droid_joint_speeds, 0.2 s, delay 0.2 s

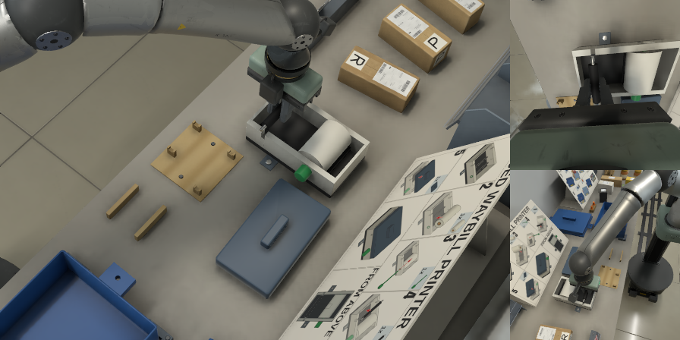R joints 41 55 10 67 -10 60 -31, 572 -384 74, -1 0 -100, 0 -100 0, 15. Torso joints 471. Base. Camera -92 -783 1245, 41 27 -87, 62 -78 5

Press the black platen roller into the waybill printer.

[0.00, 0.00, 0.00, 0.00, 0.00, 0.00, 0.00, 1.00, 0.000, 0.000, 0.000, 0.00]
